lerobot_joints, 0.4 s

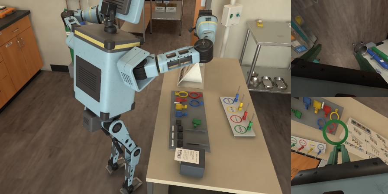R joints 119 43 -88 82 100 -106 58, 514 -292 323, -2 -1 -100, 31 95 -2, 13. L joints 138 79 -113 130 91 -101 52, 336 401 246, 8 22 -97, -6 98 21, 110. Torso joints 499. Base. Camera -713 -1028 992, 56 57 -60, 71 -71 -1
{"right_j1.pos": 118.8, "right_j2.pos": 43.1, "right_j3.pos": -88.1, "right_j4.pos": 81.7, "right_j5.pos": 100.4, "right_j6.pos": -106.1, "right_j7.pos": 58.4, "right_grip.pos": 12, "left_j1.pos": 137.8, "left_j2.pos": 78.8, "left_j3.pos": -113.2, "left_j4.pos": 130.1, "left_j5.pos": 90.8, "left_j6.pos": -101.4, "left_j7.pos": 51.6, "left_grip.pos": 100, "t1.pos": 498.9, "forward.pos": 0.0, "left.pos": 0.0, "turn_left.pos": 0.0}

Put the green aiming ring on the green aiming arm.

{"right_j1.pos": 118.7, "right_j2.pos": 43.0, "right_j3.pos": -88.1, "right_j4.pos": 81.5, "right_j5.pos": 100.3, "right_j6.pos": -106.0, "right_j7.pos": 58.3, "right_grip.pos": 0, "left_j1.pos": 137.7, "left_j2.pos": 78.6, "left_j3.pos": -113.2, "left_j4.pos": 129.8, "left_j5.pos": 90.8, "left_j6.pos": -101.4, "left_j7.pos": 51.5, "left_grip.pos": 100, "t1.pos": 498.9, "forward.pos": -8.6, "left.pos": -13.2, "turn_left.pos": 6.1}
